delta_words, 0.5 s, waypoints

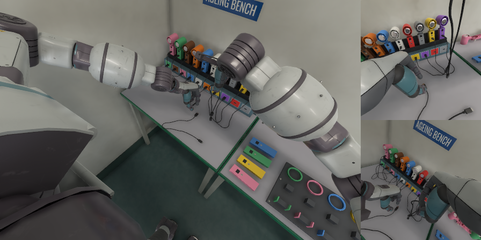R 148 439 469, -11 99 9, 42 -3 91, 0, tips 24 45 133, 28 61 134, 9 56 79. L 73 633 531, 28 94 -21, -63 2 -77, 12, tips 21 -35 153, 23 -81 155, 9 -55 93. Base. Camera 743, 0 82 57, 100 0 0

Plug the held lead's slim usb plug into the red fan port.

R left 3 up 7 near 2 tipnear 5 ccw 3 tipright 9t502510496i502492494m500500500 L right 0 open 1t500500501i499500500m500500500 B500500500
